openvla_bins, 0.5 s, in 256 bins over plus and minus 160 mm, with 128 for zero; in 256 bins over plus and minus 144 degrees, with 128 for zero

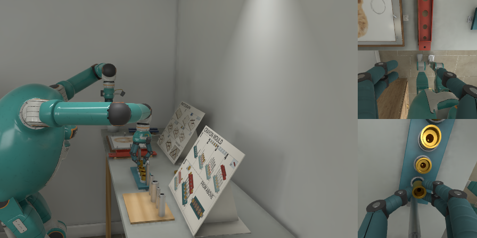R -176 196 1653, -7 99 13, -85 1 -53, 12, tips 0 -14 144, 12 16 147, -12 13 146. L -364 -17 1856, -4 98 18, 21 19 -96, 70, tips 0 44 146, 12 -43 147, -12 -43 147. Camera 1392, 4 -98 -19

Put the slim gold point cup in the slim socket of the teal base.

128 132 130 128 128 128 0 128 128 128 128 128 128 128 128 128 128 128 128 128 128 128 141 128 128 128 128 128 128 128 128 128
